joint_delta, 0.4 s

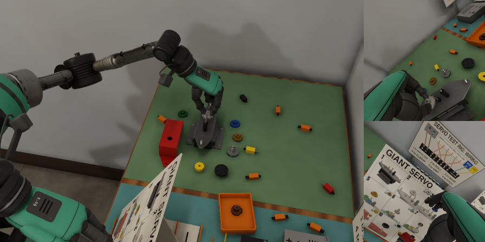R joints 121 38 -54 113 -102 115 -114, 486 -104 1053, 0 0 -100, 100 0 0, 96, tips 15 -12 123, 21 106 124, 4 106 125, -13 107 122, -28 104 102. L joints 63 61 -15 98 60 -85 15, 619 406 880, 4 0 -100, -100 -1 -4, 1, tips 14 -36 124, 16 -59 126, 7 -44 67, -9 -41 59, -21 -41 53. Torso joints 96. Base. Camera 727 -357 1645, -16 67 -72, 98 22 -1

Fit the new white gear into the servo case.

R500500500500500500500500 L479503503505499515502499t501495499i501507498m500500500r500500500l500500500 B500500500
